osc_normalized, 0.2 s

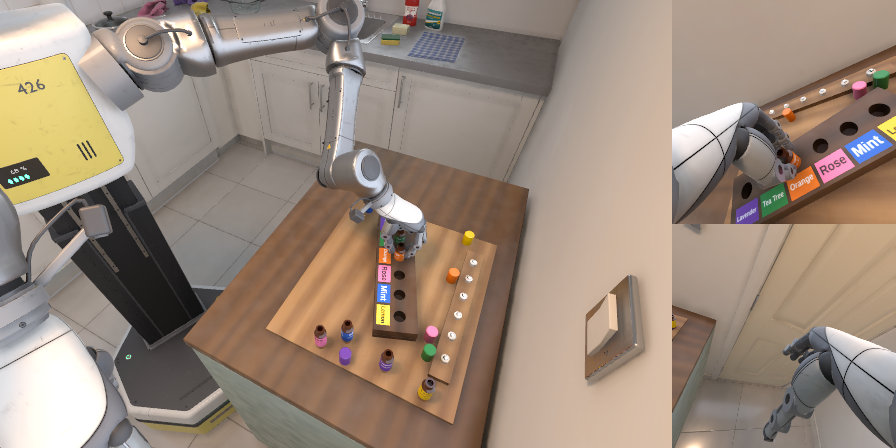R 661 -26 326, 0 0 -100, 100 0 0, 104, tips 9 -10 133, 25 112 135, 7 113 135, -11 113 131. L 550 510 70, 4 -1 -100, -73 -69 -2, 19, tips 15 -31 134, 26 -66 136, 7 -66 135, -11 -47 60. Base. Camera 843 67 699, -52 44 -73, 64 77 0

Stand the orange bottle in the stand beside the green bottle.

[0.000, 0.000, 0.000, 0.000, 0.000, 0.000, -1.00, 0.000, 0.000, 0.000, 0.000, 0.000, 0.000, 0.000, 0.000, 0.000, 0.000, 0.000, 0.000, 0.000, 0.000, 0.000, 0.000, 0.000, 0.000, 0.63, -0.001, 0.006, 0.001, -0.001, -0.007, 0.001, 0.000, -0.007, 0.001, 0.000, 0.000, 0.000, 0.000, 0.000, 0.000]
